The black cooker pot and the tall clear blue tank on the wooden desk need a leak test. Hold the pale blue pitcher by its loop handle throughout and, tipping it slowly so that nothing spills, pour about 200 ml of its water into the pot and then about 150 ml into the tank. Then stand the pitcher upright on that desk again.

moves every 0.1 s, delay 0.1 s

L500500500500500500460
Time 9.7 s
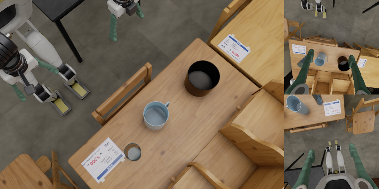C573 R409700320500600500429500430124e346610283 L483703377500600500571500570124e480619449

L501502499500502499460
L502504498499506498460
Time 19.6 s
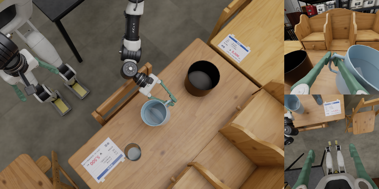C573 R409700320500600500429500430124e346610283 L535776322581528448442526423004e491705423

L501496503
L504493506499499503500
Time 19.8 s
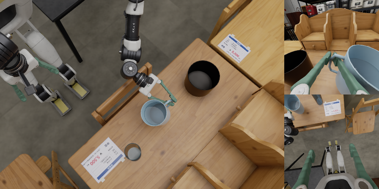C573 R409700319500600500429500430124e346610283 L535776322581528448442526423004e491705423

L508489510500499502500
L512485514500499501500e507486512
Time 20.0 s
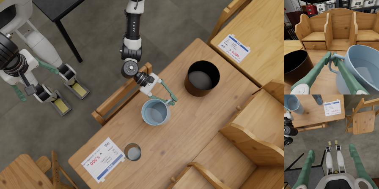C573 R409700319500600500429500430124e346610283 L536775323581529449442526423004e491704425

L518481519500499500500e508483516
L522477522500499500500e507486522
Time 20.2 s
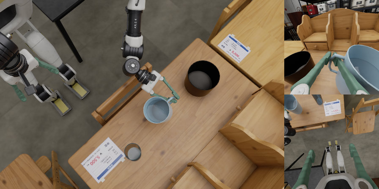C573 R409700319500600500429500430124e346610283 L539773326581529450443527423004e493701427

L526474525500498500500e506486528
L529471528500498500500e506483531
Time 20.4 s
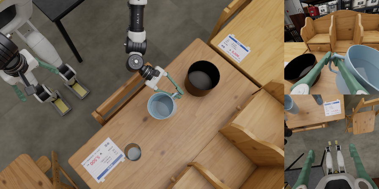C573 R409700319500600500429500430124e346610283 L544769331582528451444529423004e494697432

L531470530501498499500e505484531
L532470530501498499500
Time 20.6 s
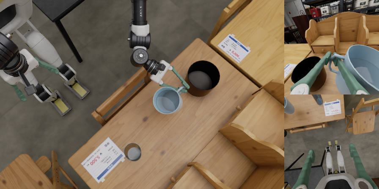C573 R409700320500600500429500430124e346610283 L550763336583528452445531422004e495694438

L531470530501498499500
L532472531500498498500
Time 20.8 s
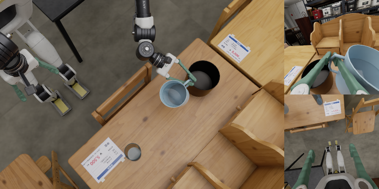C573 R409700320500600500429500430124e346610283 L557757343585527454447534422004e496690445

L533473532500498498500
L533474532501498498500e499486523
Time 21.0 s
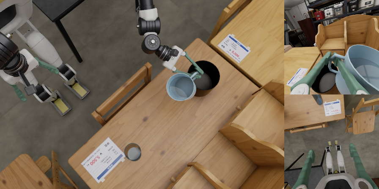C573 R409700320500600500429500430124e346610283 L564751349586526455449537422004e496687451

L534477533502498498500
L534482534502498499500
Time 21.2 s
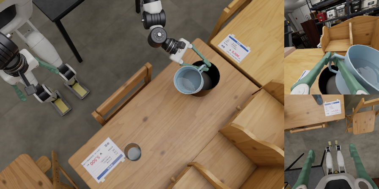C573 R409700320500600500429500430124e346610283 L572746356587524457451539422004e495684456

L536487535501498498500
L536491535501497498500
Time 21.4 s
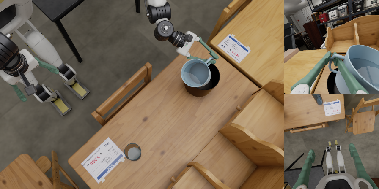C573 R409700320500600500429500430124e346610283 L579743363588523459453543423004e495682461

L537494535502497498500e499498508
L536495535502498498500e500497505
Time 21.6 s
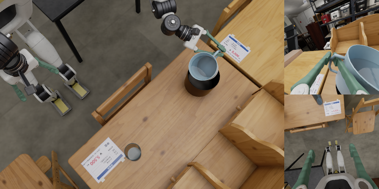C573 R409700320500600500429500430124e346610283 L588741371590521461456545423004e494682464

L534496534502498498500
L530499531501498499500
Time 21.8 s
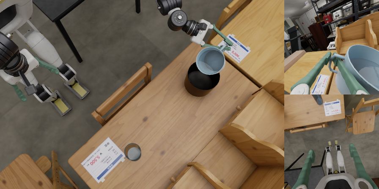C573 R409700320500600500429500430124e346610283 L596741378591520463458548423004e494682464

L525504525501498500500
L520507520501498500500
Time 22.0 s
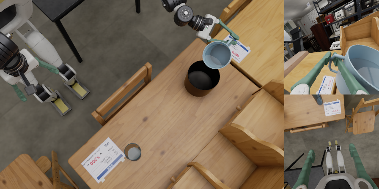C573 R409700320500600500429500430124e346610283 L603741385592519464460550424004e494682465

L514507514500499500500
L508506509
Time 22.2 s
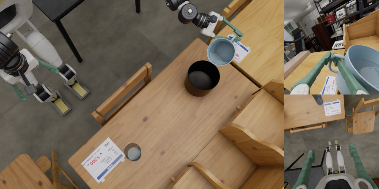C573 R409700320500600500429500430124e346610283 L608743389592518466462552424004e494684463

L504503505500499501500
hold
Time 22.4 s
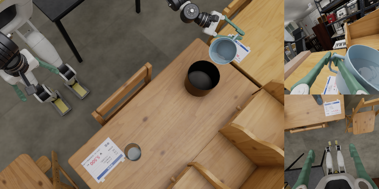C573 R409700320500600500429500430124e346610283 L610745391592517466462553424004e494686462

L499497501499500501500
hold
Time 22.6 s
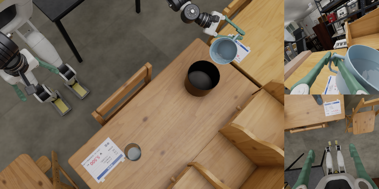C573 R409700320500600500429500430124e346610283 L611746392593518467463554424004e494686462

hold
hold
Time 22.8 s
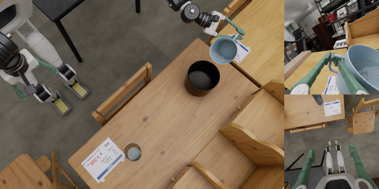C573 R409700320500600500429500430124e346610283 L611746392593517466462553424004e494686462

hold
hold
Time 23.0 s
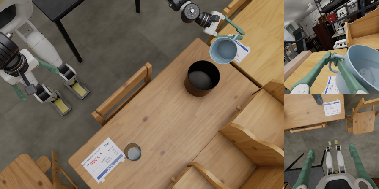C573 R409700320500600500429500430124e346610283 L611746392593517466462554424004e494686462

hold
L498501499501500499500
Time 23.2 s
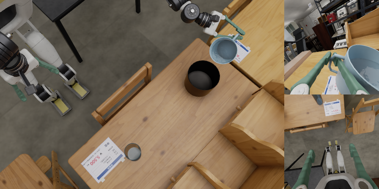C573 R409700320500600500429500430124e346610283 L611746392593517466462554424004e494686462

L497505498503500497500
L496507497505500496500
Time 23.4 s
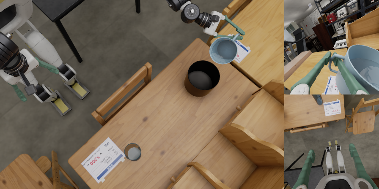C573 R409700320500600500429500430124e346610283 L611746392593517467463555425004e494687461

L496505497505500495500e501511493
L495504498505500495500e500512495
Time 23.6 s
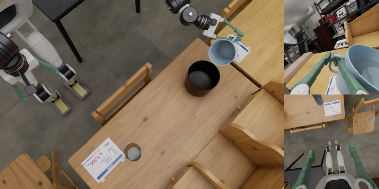C573 R409700320500600500429500430124e346610283 L610748391593514467466560428004e494688459

L495502498504500496500e501508495
L496498498503501498500
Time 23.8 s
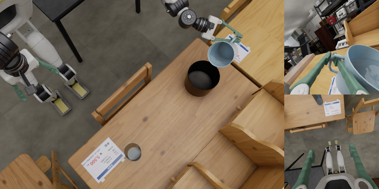C573 R409700320500600500429500430124e346610283 L609750391594511468469565430004e494691458

L497497498502501499500
L498496499501500498500
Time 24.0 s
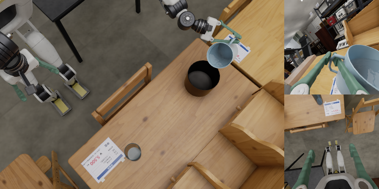C573 R409700320500600500429500430124e346610283 L609751390594510468470568433004e494692457

L497497499502500498500
L497497498502500498500
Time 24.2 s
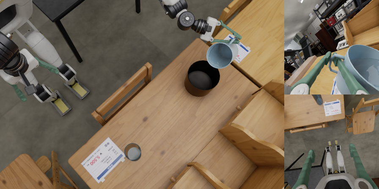C573 R409700320500600500429500430124e346610283 L609750390594508468471569434004e494692456

L497496498502500498500
L497497498502500498500e500507500
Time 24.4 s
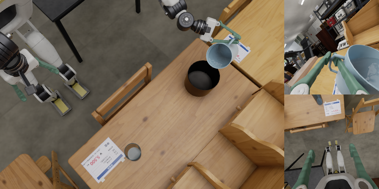C573 R409700320500600500429500430124e346610283 L608750389595507468473571435004e494693456

L497496498502500498500e499508501
L497496498502500498500e500505500
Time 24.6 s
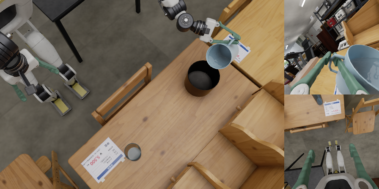C573 R409700320500600500429500430124e346610283 L608750389595506468475573437004e494694455

L497496499502500498500e501501499
L496497499502500498500e502501498
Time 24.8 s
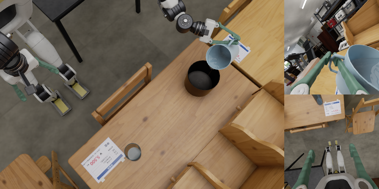C573 R409700320500600500429500430124e346610283 L607749388595504469476575438004e493695455

L497495498502500498500
L497496498502500498500
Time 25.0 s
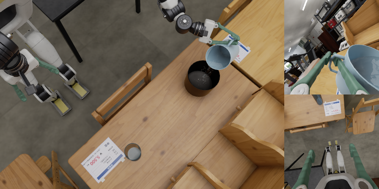C573 R409700320500600500429500430124e346610283 L607750388595503469478577440004e494696455

L497495498501500498500
L496497498502500498500
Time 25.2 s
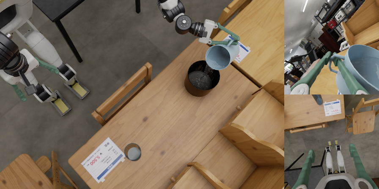C573 R409700320500600500429500430124e346610283 L607749388595502469479578441004e494696454

L496496497502500498500
L497496497502500497500
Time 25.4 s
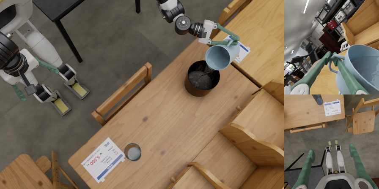C573 R409700320500600500429500430124e346610283 L606749387595501469481580443004e494696454

L497496497502500497500
L497497498502500498500e499506500
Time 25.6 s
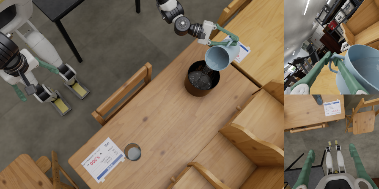C573 R409700320500600500429500430124e346610283 L605749387595499469483581444004e494696453

L497496498502500498500e498506502
L496496499503500498500e500503501
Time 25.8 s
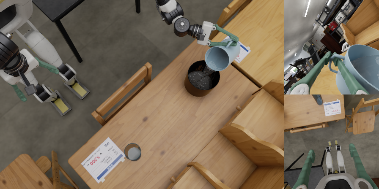C573 R409700320500600500429500430124e346610283 L605748386595498469484582446004e493698452

L496496498502501498500e501501499
hold
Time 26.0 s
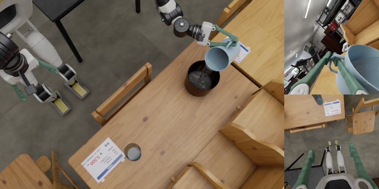C573 R409700320500600500429500430124e346610283 L604748386595497469486584448004e493699452

L499497499500500500500
hold
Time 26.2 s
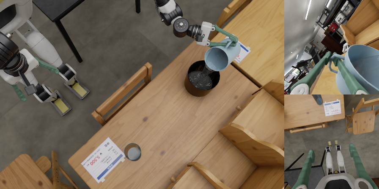C573 R409700320500600500429500430124e346610283 L604748385595496468487584448004e493699452

L499497500
L500499501499500501500
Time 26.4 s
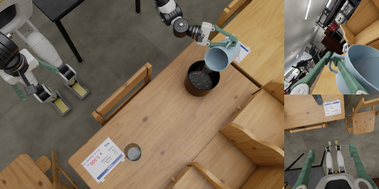C573 R409700320500600500429500430124e346610283 L604748385595496469487585448004e493699452

L501499502498500502500
L503500504497500504500
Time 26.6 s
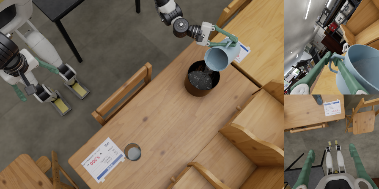C573 R409700320500600500429500430124e346610283 L604748385595496469486584448004e493699452

L504500505495500505500
L505500506494500506500
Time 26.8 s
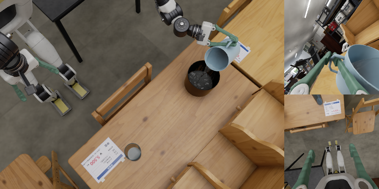C573 R409700320500600500429500430124e346610283 L605749386595498469484583446004e493698453

L505500506493500507500
L505499505493500508500
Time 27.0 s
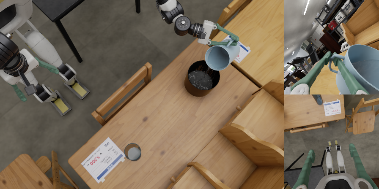C573 R409700320500600500429500430124e346610283 L606749387595501469480579442004e493698455

L504497506493500508500
L503495505493500507500
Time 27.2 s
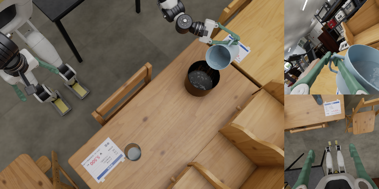C573 R409700320500600500429500430124e346610283 L607750389595505469476575438003e493697456

L502494504494500506500
L502493502496500504500
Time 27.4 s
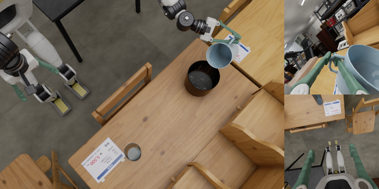C573 R409700320500600500429500430124e346610283 L608749390594508468472570435004e493695459

L502493502497499503500
hold
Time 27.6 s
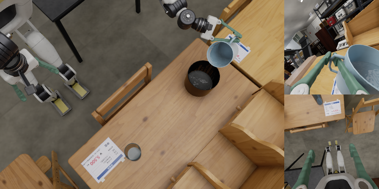C573 R409700320500600500429500430124e346610283 L609748390594510468470567433004e493694460

L499497500498500501500
hold
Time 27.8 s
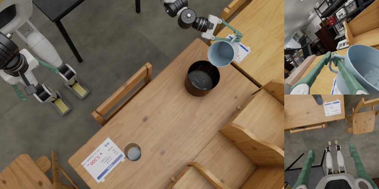C573 R409700320500600500429500430124e346610283 L609747390594511468470566432004e493693461

hold
hold
